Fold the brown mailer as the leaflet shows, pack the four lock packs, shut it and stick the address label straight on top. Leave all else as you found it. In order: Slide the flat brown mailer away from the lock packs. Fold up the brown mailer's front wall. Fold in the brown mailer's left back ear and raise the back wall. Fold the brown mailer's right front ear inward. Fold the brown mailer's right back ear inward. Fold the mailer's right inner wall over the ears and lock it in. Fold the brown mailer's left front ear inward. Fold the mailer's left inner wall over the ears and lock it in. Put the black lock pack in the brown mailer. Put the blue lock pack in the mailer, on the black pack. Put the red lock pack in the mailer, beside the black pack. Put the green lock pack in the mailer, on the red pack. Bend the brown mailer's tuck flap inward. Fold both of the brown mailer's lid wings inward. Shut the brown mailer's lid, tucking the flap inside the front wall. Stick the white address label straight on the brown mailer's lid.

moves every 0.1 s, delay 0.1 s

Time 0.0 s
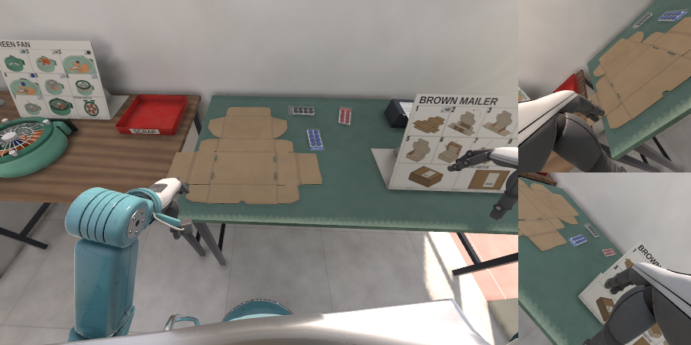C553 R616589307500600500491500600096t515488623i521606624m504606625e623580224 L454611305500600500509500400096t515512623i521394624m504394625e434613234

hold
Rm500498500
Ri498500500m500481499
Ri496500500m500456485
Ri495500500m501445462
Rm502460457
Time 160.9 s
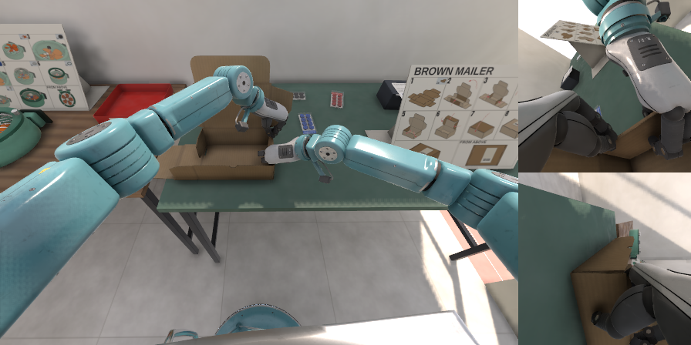C552 R513619357488576564401495487008t517538623i521562624m504560624e600574291 L512606370496598520403502474000t513457625i522450625m504449623e450555298

Rt501505499m501495498
Rt500504499i500501500m500496498
Rt500504499i500502501m500498499
Rt499502499i500503501m500499499
Rt499500500m500499500
Rt499499500i500502500m500499500
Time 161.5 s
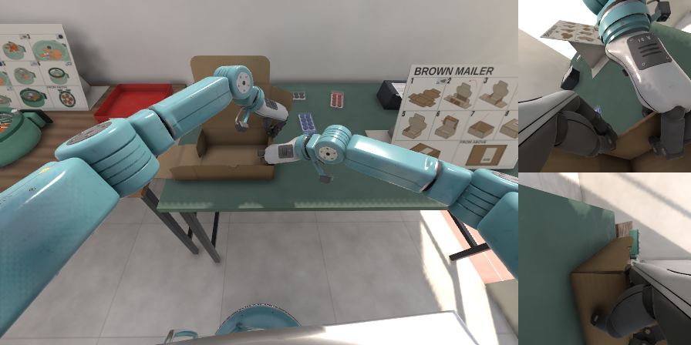C552 R513619357488576564401495487010t516537623i521565624m504561624e600574291 L512606370496598520403502474000t513457625i522450625m504449623e450555298

Rt499500500
hold
Rt500501500
hold
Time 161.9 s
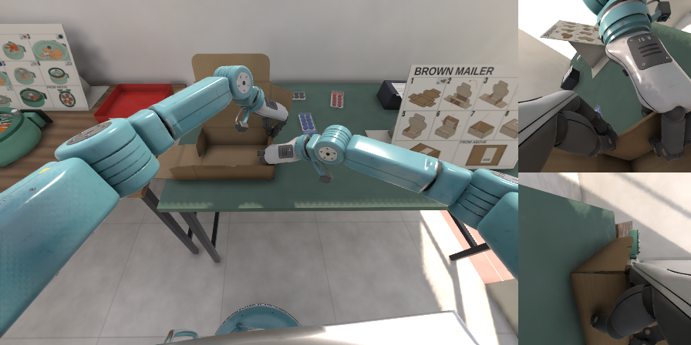C552 R513619357488576564401495487012t516536624i521566624m504561625e600574291 L512606370496598520403502474000t513457625i522450625m504449623e450555298

hold
R501502503
hold
hold
R500501502
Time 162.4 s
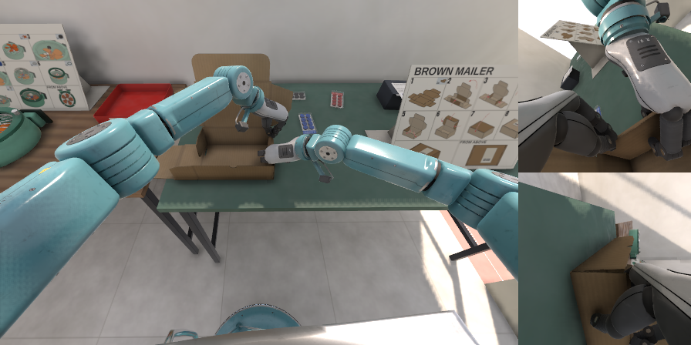C552 R513619357488576564401495487012t516537624i521566624m504561625e600574291 L512606370496598520403502474000t513457625i522450625m504449623e450555298

hold
hold
R499502505t500505498i500497500m500497499
R499504509499501500500t501509497i500494499m500496499
R498505511499502500500t501510497i500494499m500496499
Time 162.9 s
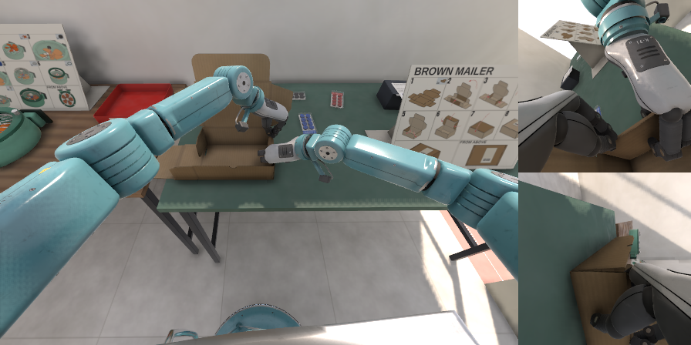C552 R513619358488576564401495487011t516537623i521566624m504561625e600574291 L512606370496598520403502474000t513457625i522450625m504449623e450555298

R498505511500502500500t501512495i500494498m500495498
R497505512500502500500t500514494i500494498m500495498
R496505512500502500500t500517493i500494498m500494498
R497505510t500518492i500493497m500494497
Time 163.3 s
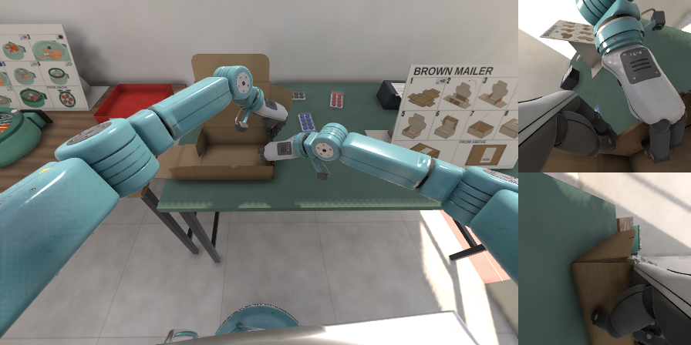C552 R512621362490577563401495490004t518540622i521560623m504559624e596574293 L511606370496598521403501474000t513457625i521450625m504449623e450555299

Rt500521490i499490496m501493497
Rt500522490
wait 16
R498507506t499516493i500493498m500494498 L500513498
R498509506t499512495i500496499m500496498
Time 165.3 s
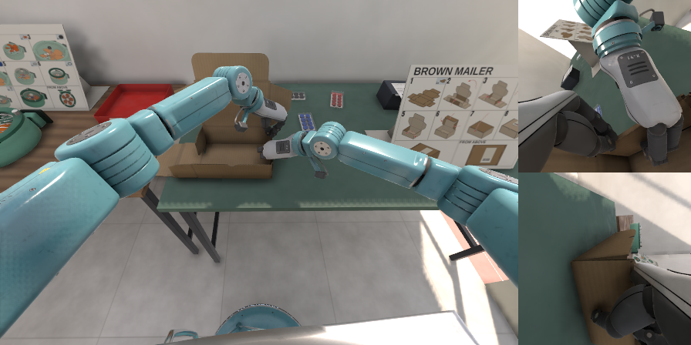C552 R512621362490577563401495491003t518541622i520559623m505559624e596574293 L511606370496598521403501474000t513457625i521450625m504449623e450555299

R498511506t498510497i500498500m499497499
R498514505t498508498i500499500
R498516504t498507498i500501500m500498500
R499517503t499507498m500499500
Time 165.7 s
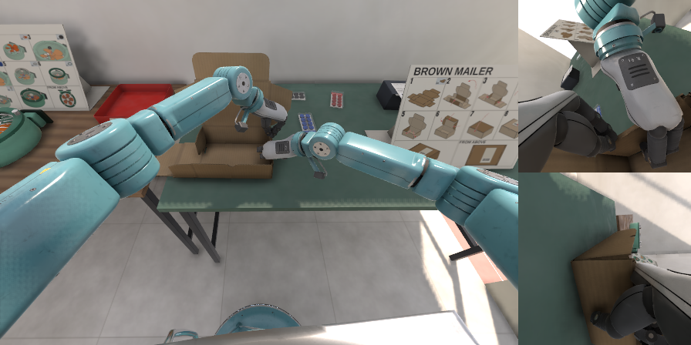C552 R512622363490577563401495492005t517538623i521559623m504558624e596575293 L511606370496598521403501474000t513457625i521450626m504449623e450555299

Rt499507498i500502501
hold
Rt500507498i500501501m500501500
Rt500507498
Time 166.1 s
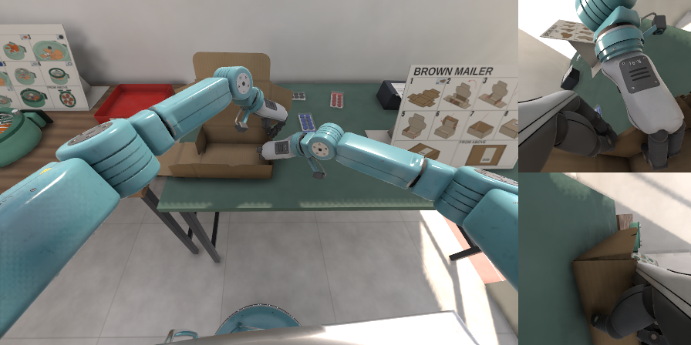C552 R511622363490578562400494492008t516537623i521561624m504558624e595575294 L512607370496598521403501474000t513457625i521450625m504448624e450555299

Ri500501500
Rt500506498 Li499504498
Lt503491497i499505498
Lt504489496m500501500
